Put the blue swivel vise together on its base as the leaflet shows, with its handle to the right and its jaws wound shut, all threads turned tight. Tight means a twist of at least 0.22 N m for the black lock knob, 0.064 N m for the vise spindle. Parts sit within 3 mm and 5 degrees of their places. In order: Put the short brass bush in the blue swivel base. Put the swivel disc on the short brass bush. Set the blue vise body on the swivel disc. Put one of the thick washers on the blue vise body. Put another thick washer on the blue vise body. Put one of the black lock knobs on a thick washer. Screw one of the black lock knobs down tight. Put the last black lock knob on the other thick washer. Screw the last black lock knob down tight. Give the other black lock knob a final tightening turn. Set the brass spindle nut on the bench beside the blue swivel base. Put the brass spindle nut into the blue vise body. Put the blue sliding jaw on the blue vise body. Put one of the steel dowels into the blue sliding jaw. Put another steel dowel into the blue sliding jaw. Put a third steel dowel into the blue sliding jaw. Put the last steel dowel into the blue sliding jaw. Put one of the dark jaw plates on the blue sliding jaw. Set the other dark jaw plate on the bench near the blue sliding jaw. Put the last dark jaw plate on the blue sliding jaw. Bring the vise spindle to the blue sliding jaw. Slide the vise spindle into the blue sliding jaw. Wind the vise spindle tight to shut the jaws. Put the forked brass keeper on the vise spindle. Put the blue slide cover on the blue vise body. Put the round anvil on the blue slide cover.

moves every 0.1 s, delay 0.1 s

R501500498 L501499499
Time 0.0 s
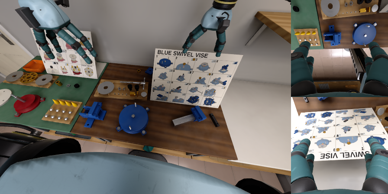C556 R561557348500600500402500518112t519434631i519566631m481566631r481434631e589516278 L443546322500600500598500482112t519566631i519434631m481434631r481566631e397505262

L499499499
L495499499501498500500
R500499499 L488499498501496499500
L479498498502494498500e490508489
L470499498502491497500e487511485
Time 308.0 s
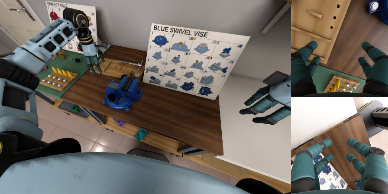C556 R587569284500600500428500431029t519477631i519523631m481522631r481478631e630541227 L433593367500600500511500401087t518552631i519449631m481449631r481551631e402553300

B504523431
B504521436
B503518444
B502515454
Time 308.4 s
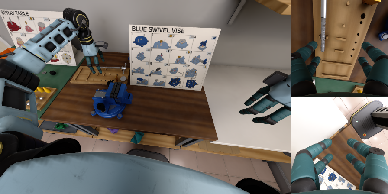C556 R587569284500600500428500431029t519477631i519523631m481522631r481478631e629541223 L433593367500600500511500401087t518552631i519449631m481449631r481551631e403553302

B502511465
B501507477
B500503490
hold
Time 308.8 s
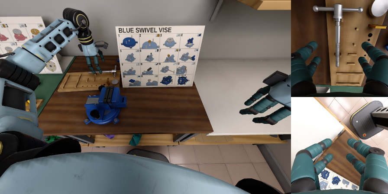C556 R587569284500600500428500431029t519477631i519523631m481522631r481478631e630541226 L433593367500600500511500401087t518552631i519449631m481449631r481551631e402553299

hold
hold
hold
L500494499t500496500i500504500m500504500r500497500
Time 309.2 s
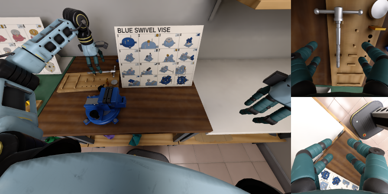C556 R587569284500600500428500431029t519477631i519523631m481522631r481478631e630541226 L433593367500600500511500401087t518552631i519449631m481449631r481551631e402553299

L501490500t500488500i500512500m500512500r500488500
L502500501t500488500i500512500m500512500
L503514502501501500500t500488500i500512500m500512500r500488500
L503521501t500488500i500512500m500512500r500488500
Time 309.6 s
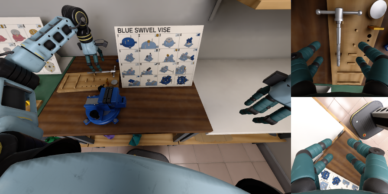C556 R587569284500600500428500431029t519477631i519523631m481522631r481478631e630540226 L433591368500600500511500401074t518545631i519455631m481455631r481545631e402553300

L501519500t500488500i500512500m500512500r500488500
L500511499t500488500i500512500m500512500r500488500
Lt500489500i500512500m500512500r500488500
Lt500497499i500504499m500504499r500496499
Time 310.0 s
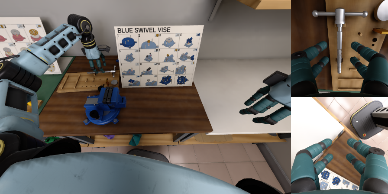C556 R587569284500600500428500431029t519477631i519523631m481522631r481478631e630540226 L434598368500600500510500400043t518529631i519470631m481470631r481530631e402555299

Lt500493498i500511497m500511497r500489497
Lt500499500i500502500m500502500r500497500
Lt500494499i500509498m500509498r500491498
Lt500502501i500498501m500498501r500502501
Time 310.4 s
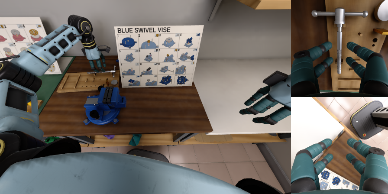C556 R587569284500600500428500431029t519477631i519523631m481522631r481478631e630541226 L434598368500600501510501400026t518521630i519479630m481480630r481521630e402555299

L500501499t500496500i500506499m500506499r500494499
L500506499t500501501i500498501m500497501r500502501
L501513499m500498501
L501517499
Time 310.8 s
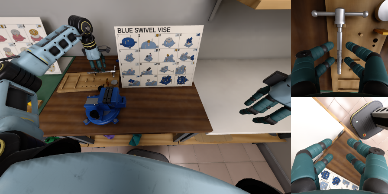C556 R587569284500600500428500431029t519477631i519523631m481522631r481478631e630541226 L434599368500600501510501400022t518519630i519481630m481482630r481518630e402555299

L501517499i500498501
L500511499t500501500
hold
hold
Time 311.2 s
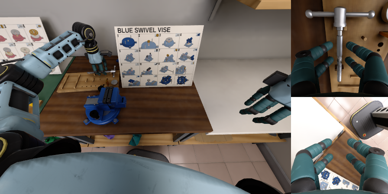C556 R587569284500600500428500431029t519477631i519523631m481522631r481478631e630541226 L435605368500600500510500400025t518520631i519479631m481479631r481520631e402557299

Lt500495500i500505500m500505500r500496500
Lt500495500
Li500505500r500496500
Lt500495500i500505500m500505500r500496500
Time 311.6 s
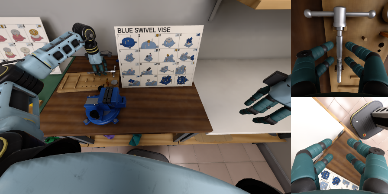C556 R587569284500600500428500431029t519477631i519523631m481522631r481478631e630541226 L434605368500600501510501400020t518518631i519482631m481482631r481518631e402557299

Lt500495500i500505500m500505500r500496500
Lt500495500i500505500r500496500
Lt500495500i500505500m500505500r500496500
Lt501500500i500501500m500499500r500496500
